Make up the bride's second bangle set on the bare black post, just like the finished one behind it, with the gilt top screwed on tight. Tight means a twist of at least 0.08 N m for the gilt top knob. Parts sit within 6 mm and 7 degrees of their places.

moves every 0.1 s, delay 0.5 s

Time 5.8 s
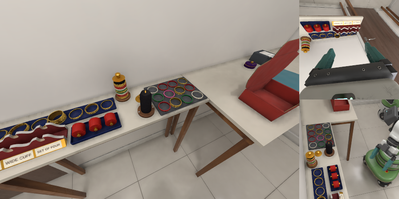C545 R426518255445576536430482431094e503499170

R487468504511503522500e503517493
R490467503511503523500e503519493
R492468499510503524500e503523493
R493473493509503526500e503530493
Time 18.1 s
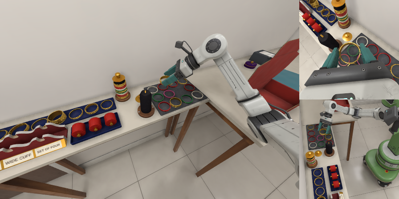C545 R515579363431571515521500598065e602583302

R486500488
R495500496
hold
hold
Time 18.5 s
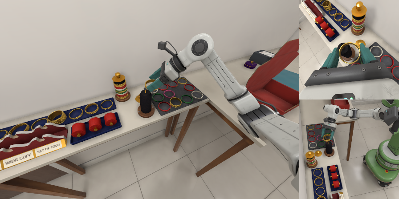C545 R498576349430571509512500599065e596582307

R500511500e497511493
R499523500
R499535500500500501500
R500541501
R501546500
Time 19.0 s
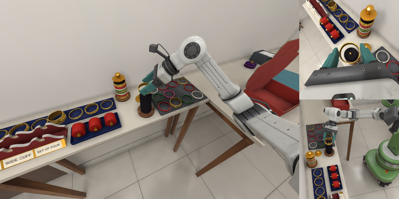C546 R492578344430571507509500600065e592584308

R500546500
R500544500
R500538500
R501524500
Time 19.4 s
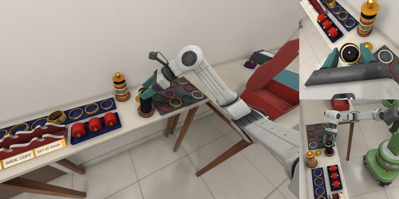C545 R492585345429571506509500600065e591589304

R501511500500500499512
R501503500
hold
hold
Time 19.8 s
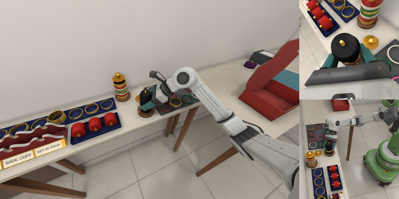C545 R492605345429570506509500600065e590599293

hold
hold
R513493498
R528486498
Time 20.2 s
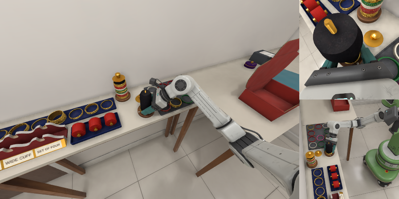C545 R492611345429571506509500600069e589602290

R542481502500502500500
R547483508500503500500
R548488521500505500500
R546494532500506500500e515491499
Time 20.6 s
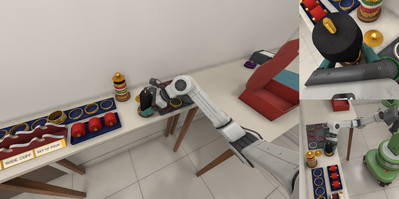C546 R493612344430571507509500600077e589603288

R544498538500507500500
R543500539500508500500
R544499539500508500500
R544499539500508500500
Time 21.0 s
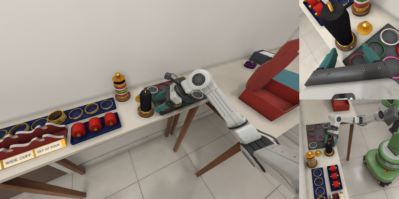C545 R510604347430571509512500599077e597600286

R543499539500508500500
R543500540500509500500
R543500540500509500500
R541500538500508500500
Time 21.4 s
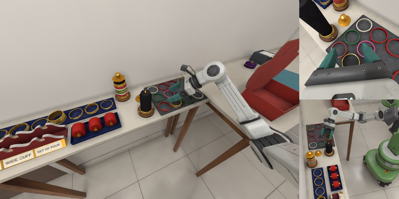C545 R529604363431571516523500597077e603596286

R535499532501507500500
R527499525501505500500
R515500514500503499500
hold
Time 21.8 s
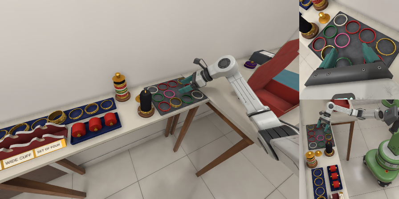C545 R545604378433570523533501594077e608589290

hold
hold
R500514499
R500527498501500500500
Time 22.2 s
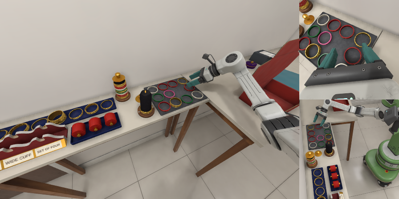C545 R560604392435570529542500591077e610582296

R500526499
R500516500
R500508500
hold
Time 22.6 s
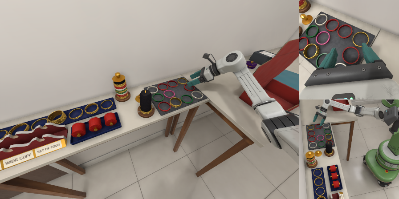C546 R562605392436571530543500590077e610583295

hold
R500499499500500500487
hold
hold
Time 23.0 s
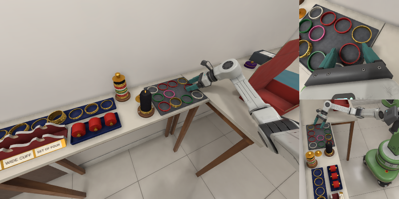C546 R562615392436571531543500590077e608587293

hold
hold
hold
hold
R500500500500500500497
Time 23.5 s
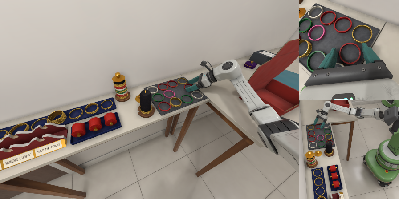C545 R561614393436571531543500590077e608586294

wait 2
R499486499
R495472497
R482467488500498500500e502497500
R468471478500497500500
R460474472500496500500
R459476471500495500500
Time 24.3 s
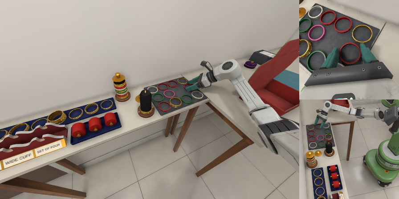C545 R561613392436571530543500590067e608586294

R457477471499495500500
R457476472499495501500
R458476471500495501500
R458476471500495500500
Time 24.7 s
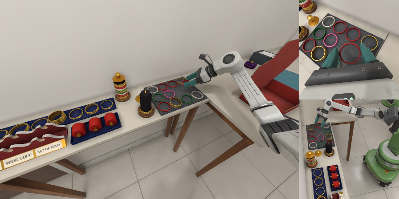C545 R554602388436571529541499591067e609585294

R458476471500495500500
R458477472500495500500
R457479471500495500500
R456482470500495500500e484496517
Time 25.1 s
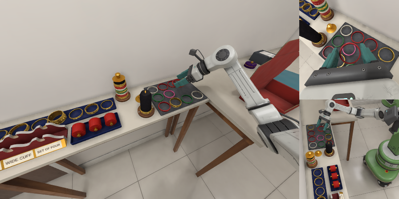C545 R534590374433571524534500594067e608586294

R455489470500495501500
R456495470500495501500
R462498474500496500500
R471500481500497500500
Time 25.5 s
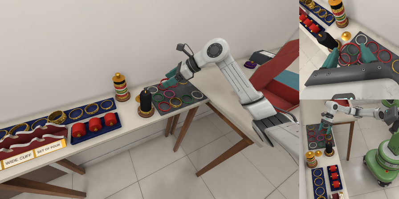C545 R516581362432571520527499596067e605583299

R484500489
hold
hold
hold
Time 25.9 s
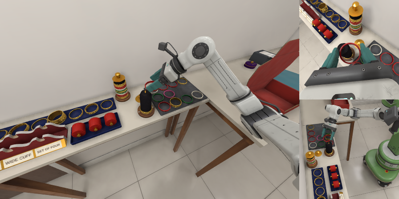C545 R498577349431571515520499598067e598582306

hold
R500510500
R500522500500499500500
R500531500
R500536500
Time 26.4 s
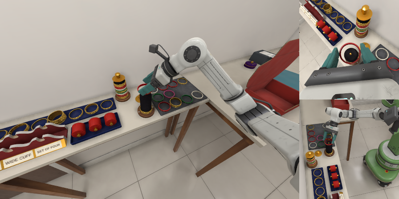C546 R492578344431571514519500598067e594583307

R500541501
R501542500
R501539500
R500534500
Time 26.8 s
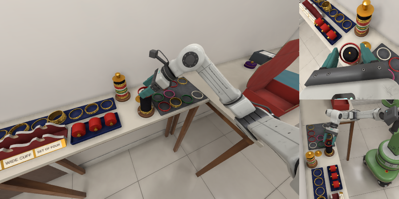C545 R492583345430571513518500598067e594585306

R500522500
R500510500500500500511
R501503500
hold
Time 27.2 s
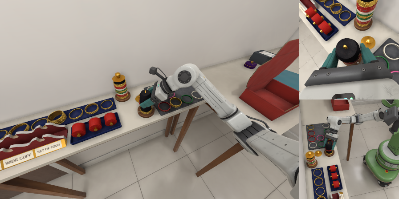C545 R492598345430570513518500598067e593594297

hold
hold
hold
hold
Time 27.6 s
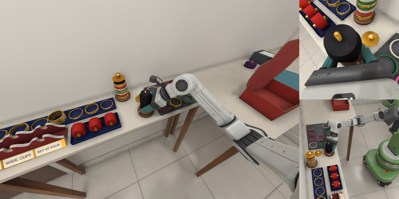C545 R492607345430570513518500598067e593599291

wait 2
R509497498e502503495
R520494496
R531492497500501500500
R537491499499502500500
R540493507499503500500
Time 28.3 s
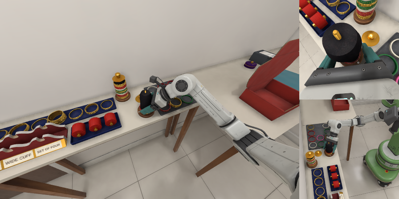C545 R492608345430570513518500598078e593599291

R538495514500505500500
R529498517500505500500
R519499515500504500500
R510500509
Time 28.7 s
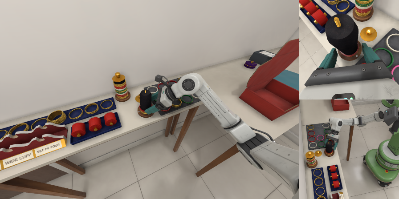C546 R500607343430570514519499598078e596601286

R504499503500501499500
hold
hold
R499515500
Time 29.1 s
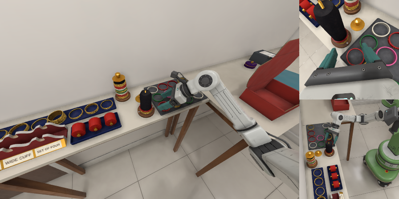C545 R514603349431570517524500597078e603599282

R498528500
R499526500
R500516500
R500508500
